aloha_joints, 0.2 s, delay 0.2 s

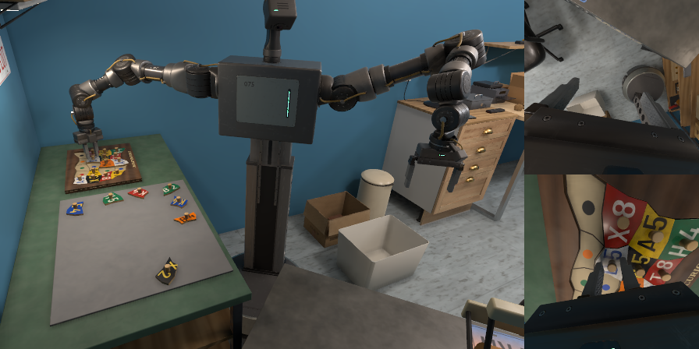R joints 86 115 -122 62 -58 18 -17, 1 -822 40, 0 0 -100, -85 52 0, 30. L joints -12 118 6 120 -69 20 129, 360 522 257, 0 0 -100, 0 -100 0, 110. Torso joints 791. Base. Camera 1286 155 718, -88 -12 -46, -16 99 4
[-0.214, 2.060, 0.104, 2.102, -1.204, 0.341, 2.245, 1.00, 1.494, 1.999, -2.127, 1.084, -1.016, 0.308, -0.288, 0.27, 0.791, 0.000, 0.000, 0.000]

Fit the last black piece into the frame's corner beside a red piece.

[-0.215, 2.061, 0.105, 2.102, -1.204, 0.341, 2.246, 1.00, 1.410, 2.049, -1.964, 1.253, -1.079, 0.232, -0.260, 0.27, 0.791, 0.000, 0.000, 0.000]
